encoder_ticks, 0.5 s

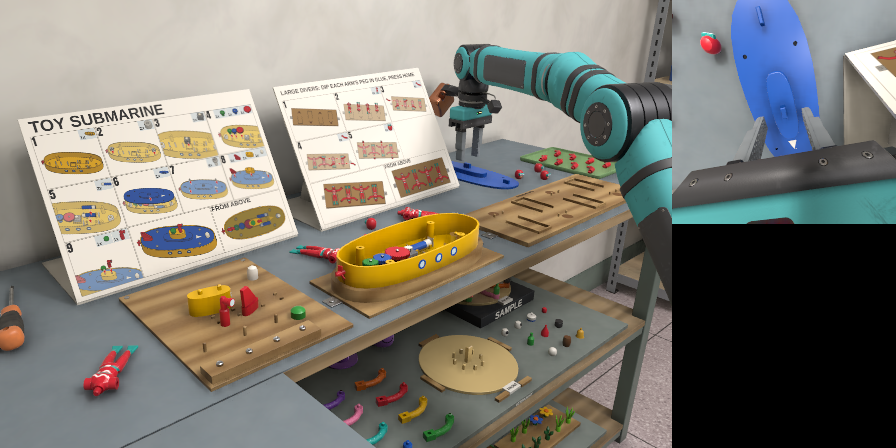R joints 44 41 50 0 88 -25, 772 -674 48, 0 0 -100, 31 95 0, 50. Base. Camera 255 755 460, 50 -78 -38, -84 -54 -1
2543,2518,2622,2049,3050,1758,50,0,0,2048

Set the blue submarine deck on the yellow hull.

2543,2517,2661,2049,3012,1758,50,0,0,2048
